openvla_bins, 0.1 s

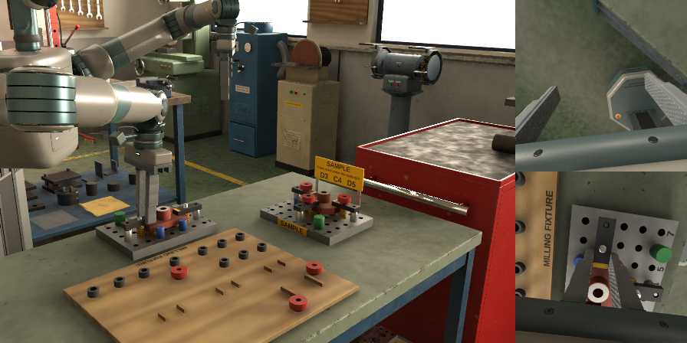R -258 104 1208, -7 97 25, -68 -23 69, 23. L -99 -252 1654, -1 95 31, -2 31 -95, 128. Base. Camera 540, 1 -95 -31

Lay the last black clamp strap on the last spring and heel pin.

128 128 128 128 128 128 77 128 128 128 128 128 128 255 128 128 128
